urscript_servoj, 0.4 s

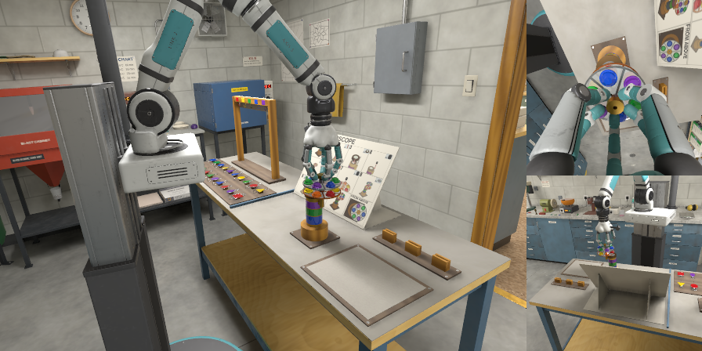R joints 9 21 119 0 40 46, 509 -71 226, 0 0 -100, 57 -82 0, 31, tips 0 -23 147, 23 -8 146, 14 19 146, -13 19 147, -23 -7 147. Torso joints 806. Base. Camera 121 -896 535, 23 92 -32, 96 -26 -6
servoj([0.1557, 0.3704, 2.0747, -0.0061, 0.6952, 0.8109])
rq_move(205)
set_thumb([0.000, -0.023, 0.147])
set_index([0.023, -0.008, 0.146])
set_middle([0.014, 0.019, 0.146])
set_ring([-0.013, 0.019, 0.147])
set_little([-0.023, -0.007, 0.147])
set_torso([0.806])
set_base([0.000, 0.000, 0.0000])

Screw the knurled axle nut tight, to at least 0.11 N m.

servoj([0.1574, 0.3722, 2.0703, -0.0024, 0.7035, -0.0410])
set_thumb([0.000, -0.024, 0.147])
set_index([0.023, -0.007, 0.147])
set_base([0.000, 0.000, 0.0001])
